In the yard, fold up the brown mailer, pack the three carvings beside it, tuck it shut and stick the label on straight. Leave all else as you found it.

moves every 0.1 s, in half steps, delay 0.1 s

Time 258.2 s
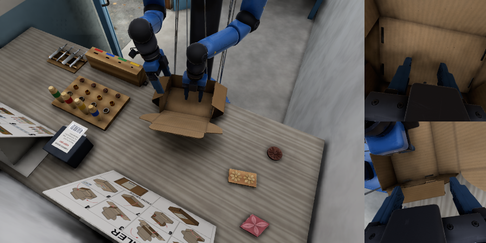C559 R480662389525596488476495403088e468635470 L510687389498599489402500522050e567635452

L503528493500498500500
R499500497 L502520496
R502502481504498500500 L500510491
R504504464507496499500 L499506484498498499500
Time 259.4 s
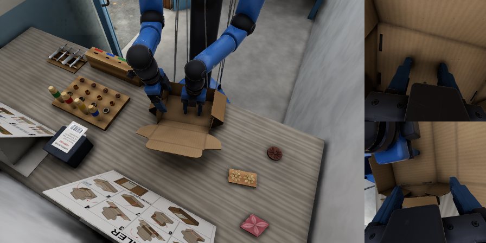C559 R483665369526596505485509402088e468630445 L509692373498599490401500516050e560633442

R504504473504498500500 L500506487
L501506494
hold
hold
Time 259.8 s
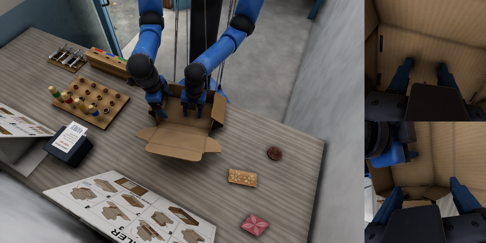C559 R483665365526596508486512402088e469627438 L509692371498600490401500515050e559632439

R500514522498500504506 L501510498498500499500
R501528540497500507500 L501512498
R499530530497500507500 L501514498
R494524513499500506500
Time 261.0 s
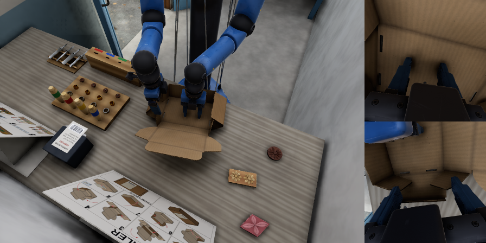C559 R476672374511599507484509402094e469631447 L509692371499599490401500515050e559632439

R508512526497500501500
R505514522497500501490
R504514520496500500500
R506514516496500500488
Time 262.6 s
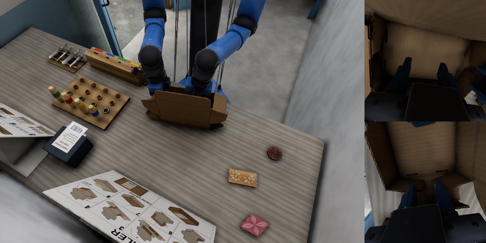C559 R478677382509600501484502401035e469634459 L509673372481598495403482517050e562633440

L560442491510504525500
L585472485510504525500
L595488483510502525500
L596498484510502525500
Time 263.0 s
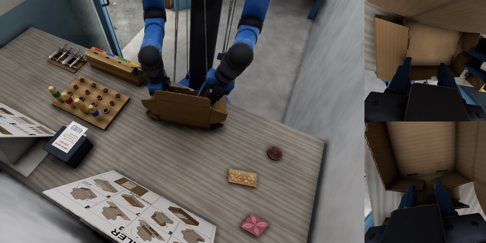C559 R477677382509600501484502401035e469634459 L524662370462593503409462517050e568633440

L592512484510504525500
L582526486510504525500
L548546492508502521500
L515558496506502516500
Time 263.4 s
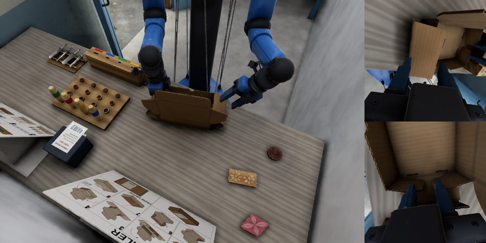C559 R478677382509600501484502401035e469634459 L543666367445583511419444516050e575633439

L500540500505502509500
L498512499501500503500
hold
hold
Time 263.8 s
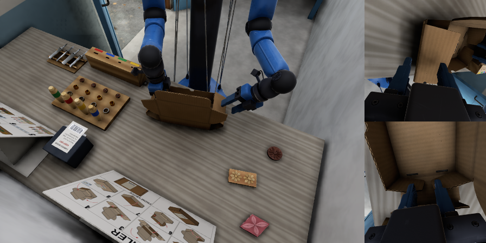C559 R478677382509600501484502401035e469634459 L543673367440579513423439515050e576633439

hold
hold
L500502496
L498504495
hold
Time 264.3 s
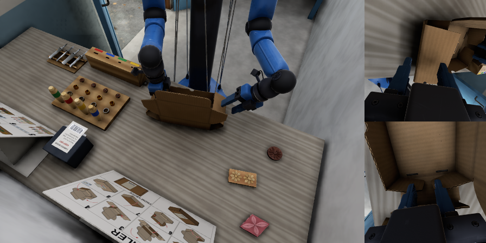C559 R478677382509600501484502401035e469634459 L543673367440579513422439515050e576633439

hold
hold
L479520503
L456536508501500498500
L456520508499498488500
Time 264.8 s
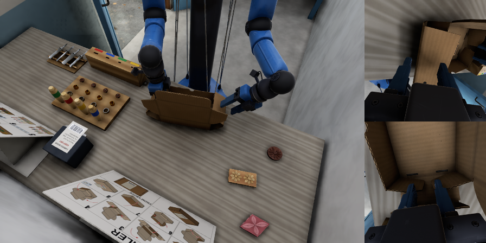C559 R478677382509600501484502401035e469634459 L541675367440579513422439515050e575633439

R502514501501500498494 L467496504495498478497
R502516501 L471492504493500472500
R502516501500500500487 L471498504492500470494
R502518501 L474500503493500472500
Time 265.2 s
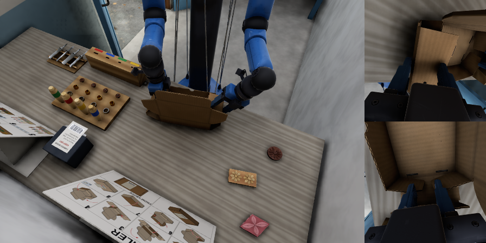C559 R478677382509600501484502401035e469634459 L533676369452587510414451517050e573634442

R500518500 L477502502494500475491
L481504502495500478500
R500512500 L484504501497500483500
L489504499500500491500
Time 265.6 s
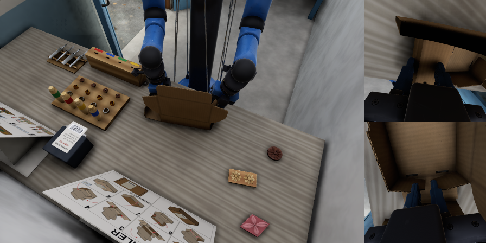C559 R478678382509600501484502401021e469634459 L529677370471596505406471518040e569634442

L496502498
L498500499500500500500
hold
L499504497494500499500
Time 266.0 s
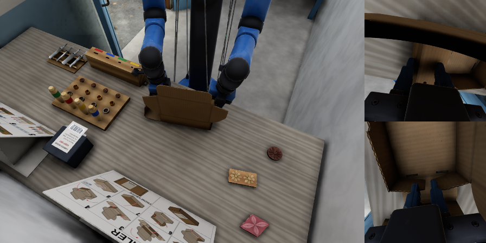C559 R478678382509600501484502401021e469634459 L527677370475597505405475518040e568634441

L496514489464492501500
L494520480433486501500
L494522484436490494500
L494526488456494486500
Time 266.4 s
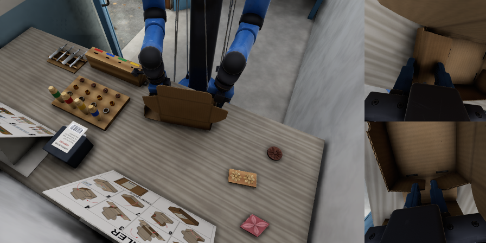C559 R478678382509600501484502401021e469634459 L527679368476595478404480519040e572635453

L494530488467496482500
L496530489468498484490
L502528492473500492500
L508528493483500498490
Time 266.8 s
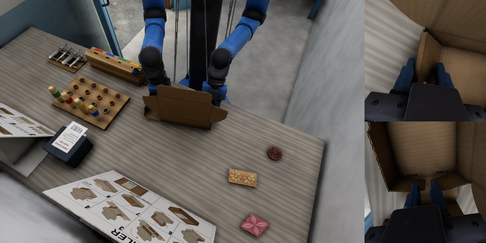C559 R478678382509600501484502401021e469634460 L526685366488586451402498520040e576636462

L514518493492500503500
L518504495497500501490
L513500495500500500470
hold
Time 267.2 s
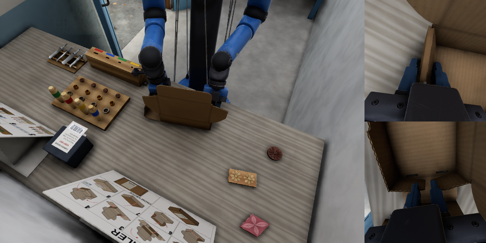C559 R478678382509600501484502401021e469634459 L529688365488582444402499520030e579636465

hold
L502500496
L502498496500498500500
hold
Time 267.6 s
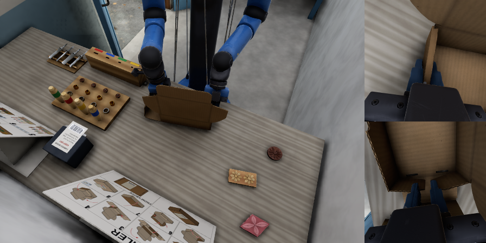C559 R478678382509600501484502401021e469634459 L529688365488582444402500520013e579636465

hold
L502508496
L502516496
L502518496
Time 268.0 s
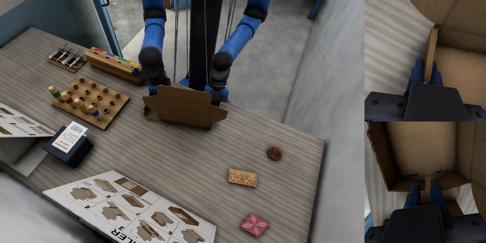C559 R478678381509600500484502401021e469634459 L529689365488582444402500520013e578635465

L502524496
L502526496
hold
hold
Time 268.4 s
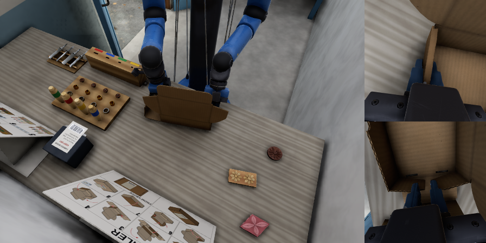C559 R478678382509600500484501401021e470634459 L529689365488582443402500520013e578635465

L502526496500498500507
hold
L502528496
L502526496500500500507
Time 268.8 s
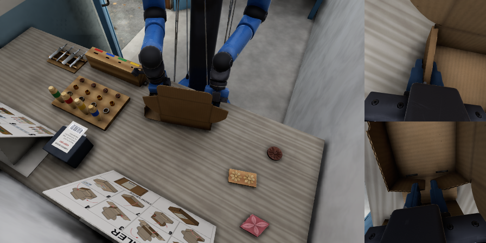C559 R478678382509600500484501401021e469634459 L529689365488582443402500520014e578636465

hold
hold
L499514497498498499514
L497508496
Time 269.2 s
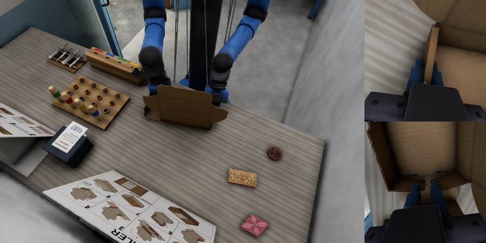C559 R478678382509600500484501401021e469634459 L529690365488582444402499520014e578636465

L495494496497500501500
L493484497
L495486497
hold
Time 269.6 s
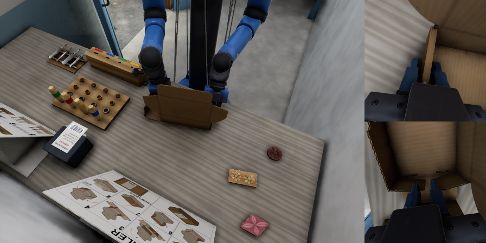C559 R478678382509600501484502401021e469634459 L529688365488582444402499520028e578636465

hold
hold
L503510499500500500491
L503520499
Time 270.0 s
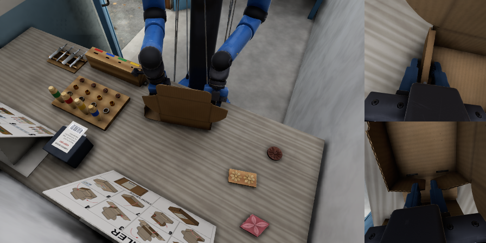C559 R478678382509600501484502401021e469634459 L529688365488582444402499520028e578636465

R504510500 L501520498
R507510499 L501514498
R512508497 L501512498
R514506498
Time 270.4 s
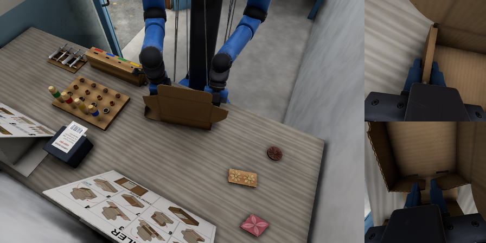C559 R478678381508600501484502401020e470634459 L529690365488582444402499520019e578635465

R512496497 L502512496
R510482498
R511458496
R513442495499504497528
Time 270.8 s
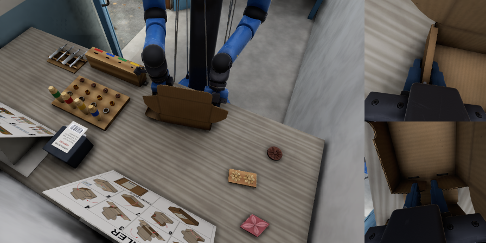C559 R481675381509600501484502401022e470634459 L529690365488582445402499520019e578636465

R512448494500520491500
R504462495502538486500
R489472499505552480500
R477480502507560477500
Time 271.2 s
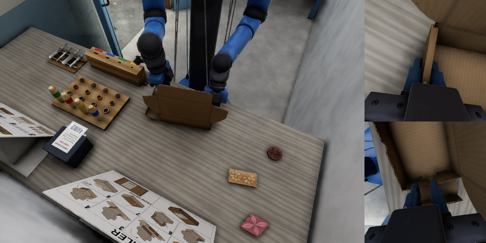C559 R482664381516599499464505407025e470633457 L529690365488582445402499520019e578636465

R467492504510564474500
R462502504512562475500
R462510504517562475500
R464512505519562474500
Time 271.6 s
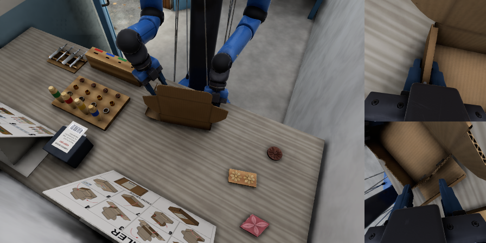C559 R475663382534594494428522435050e467634460 L529690365488582445402499520019e578636465

R464514505520560472500
R465518503523558471500
R472524502525556472500
R479530501526554473500
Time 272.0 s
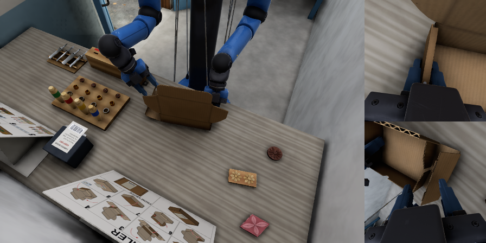C559 R467666384550586490415547478050e464634462 L529690365488582445402499520019e578636465

R493532501527548475500
R504530497523538480500
R504518497512520488500
R501506498504506495500
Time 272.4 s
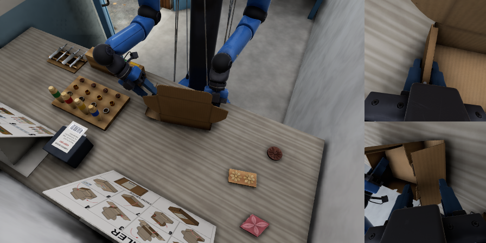C559 R466673384561578486423562515050e463635464 L529690365488582445402499520019e578636465

hold
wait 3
R500502496
hold
hold
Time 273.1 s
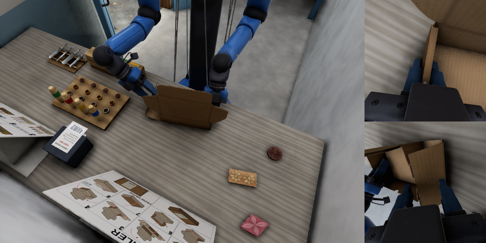C559 R466673384561578486424563516050e463635464 L529690365488582445402499520019e578636465

hold
R504504497500500500540
R506508496500500500540
R509512495500500500540
R509514495500500500540
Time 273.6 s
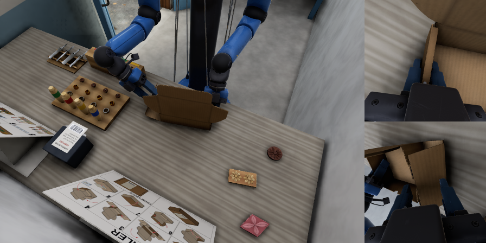C559 R466674383561578486424563516061e463635464 L529690365488582445402499520019e578636465

R512520494
R516526494
R520528496
R522524495500502500500
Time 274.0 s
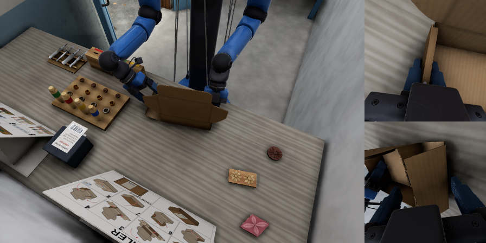C559 R470679383562578486424563516093e464635464 L529690365488582445402499520019e578636465

R522504495
R519480493
R519472493
R521472492
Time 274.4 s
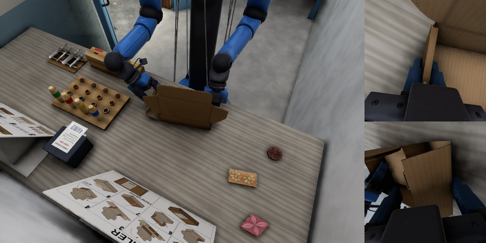C559 R474678382561578486424563516094e465635465 L529690365488582445402499520019e578636465

R523476493
R526480492500500500500
R526484492
R524490492500500500480
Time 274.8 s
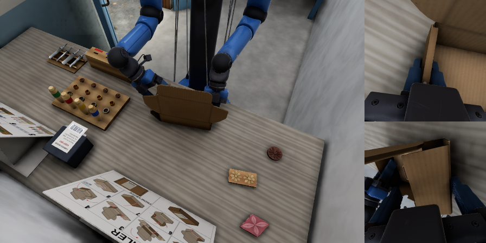C559 R479672381561578486424563517094e465635465 L529690365488582445402499520019e578636465

R514500493501500503500
R504510497503500508461
R499516497504500515500
R499518497505500522464
